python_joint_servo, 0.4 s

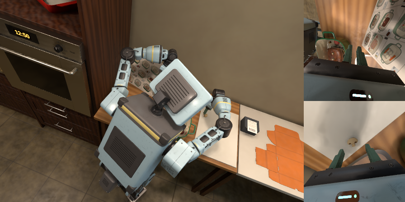R joints 125 18 -104 58 103 -85 -45, 645 -167 942, -1 -1 -100, -99 13 1, 64. L joints 147 40 -102 91 125 -110 -28, 457 236 1114, -31 5 -95, 94 16 -30, 15. Torso joints 402. Base. Camera -431 -294 2081, 54 34 -77, 67 -73 15
right.servo_j([2.188, 0.320, -1.818, 1.009, 1.792, -1.492, -0.780])
right.gripper.move(0.064)
left.servo_j([2.564, 0.692, -1.789, 1.593, 2.190, -1.923, -0.484])
left.gripper.move(0.015)
torso.move(0.402)
base.move(0.000, 0.000, 0.000)

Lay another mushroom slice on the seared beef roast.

right.servo_j([2.177, 0.312, -1.816, 0.979, 1.784, -1.484, -0.818])
